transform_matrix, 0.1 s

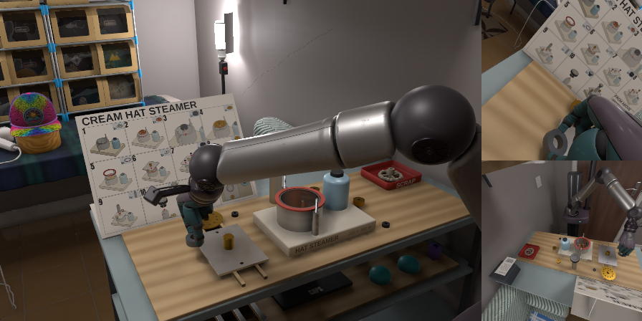R 568 376 75, 2 -7 -100, 100 -9 3, 17, tips 15 25 124, 15 71 125, 6 43 65, -10 40 58, -21 40 52. Base. Camera -161 690 586, 79 -47 -40, -52 -85 -2
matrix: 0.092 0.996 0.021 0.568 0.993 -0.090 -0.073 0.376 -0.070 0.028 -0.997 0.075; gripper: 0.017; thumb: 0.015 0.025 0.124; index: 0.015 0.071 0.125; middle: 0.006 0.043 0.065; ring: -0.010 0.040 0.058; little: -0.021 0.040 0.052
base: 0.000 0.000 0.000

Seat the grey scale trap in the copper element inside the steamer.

matrix: 0.092 0.996 0.019 0.562 0.993 -0.090 -0.075 0.316 -0.072 0.026 -0.997 0.107; gripper: 0.002; thumb: 0.016 0.036 0.122; index: 0.017 0.060 0.123; middle: 0.006 0.044 0.064; ring: -0.010 0.041 0.058
